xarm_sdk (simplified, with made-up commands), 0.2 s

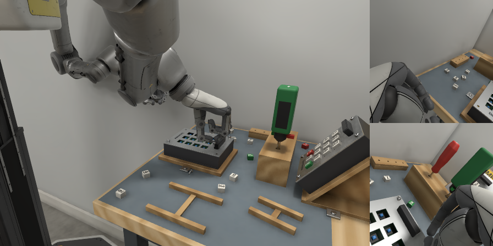R 522 -199 963, 11 -1 -99, 99 -12 11, 0, tips 18 41 123, 19 59 125, 7 47 74, -11 45 66. L 395 81 980, 21 -69 -69, -92 -38 9, 3, tips 17 -36 122, 18 -65 124, 7 -47 81, -11 -44 71. Base. Camera 361 -742 1230, 15 92 -36, 99 -16 1
right.set_servo_cartesian([522.5, -199.1, 962.7, 173.9, -0.2, 83.2])
right.set_gripper_position(0)
right.move_thumb(18.0, 41.0, 122.8)
right.move_index(19.5, 59.1, 124.5)
right.move_middle(7.0, 47.0, 74.4)
right.move_ring(-10.7, 44.6, 66.0)
left.set_servo_cartesian([394.7, 80.5, 980.4, 172.4, -46.1, -62.3])
left.set_gripper_position(27)
left.move_thumb(17.4, -36.5, 122.0)
left.move_index(18.5, -64.7, 123.7)
left.move_middle(6.9, -47.3, 80.5)
left.move_ring(-10.7, -43.5, 71.3)
base.move(0.0, 0.0, 0.0)

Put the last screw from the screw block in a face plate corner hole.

right.set_servo_cartesian([528.2, -207.7, 956.7, 174.0, -0.1, 83.1])
right.move_thumb(19.0, 46.0, 121.1)
right.move_index(20.2, 54.3, 122.2)
right.move_middle(7.0, 47.0, 74.3)
right.move_ring(-10.7, 44.2, 66.2)
left.set_servo_cartesian([395.1, 80.7, 980.3, 172.3, -46.1, -62.2])
left.set_gripper_position(29)
left.move_thumb(17.1, -36.0, 121.8)
left.move_index(18.5, -64.6, 123.4)
left.move_middle(6.8, -47.2, 80.6)
left.move_ring(-10.4, -43.5, 71.9)
